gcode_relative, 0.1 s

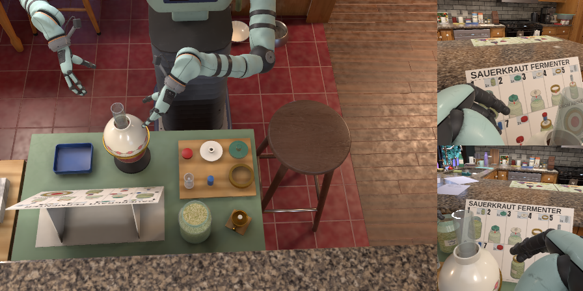R 401 -334 325, 18 63 -75, 96 -27 0, 81, tips 13 -10 103, 18 89 104, 3 90 105. L 522 -164 305, -2 -72 -70, -100 3 0, 52, tips 13 5 104, 13 -83 105, 5 -37 63. Base. Camera 1214 -47 1432, -45 8 -89, 8 100 4

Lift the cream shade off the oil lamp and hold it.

G4 P0
